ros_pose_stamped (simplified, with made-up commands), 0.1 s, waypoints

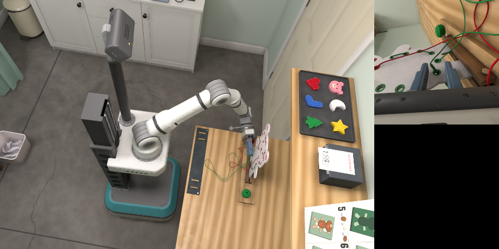R 611 40 105, 20 -95 -25, 1 26 -97, 30. Base. Camera 239 -630 1615, 1 47 -89, 99 11 7
pose: {position: {x: 0.6112, y: 0.0401, z: 0.1045}, orientation: {x: -0.060, y: 0.788, z: -0.607, w: 0.083}}
gripper: {position: 0.0304}
base: {forward: 0.0000, left: 0.0000, turn_left: 0.000}

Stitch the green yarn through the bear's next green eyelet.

pose: {position: {x: 0.5990, y: 0.0633, z: 0.1132}, orientation: {x: -0.060, y: 0.788, z: -0.607, w: 0.083}}
base: {forward: 0.0001, left: -0.0001, turn_left: 0.000}
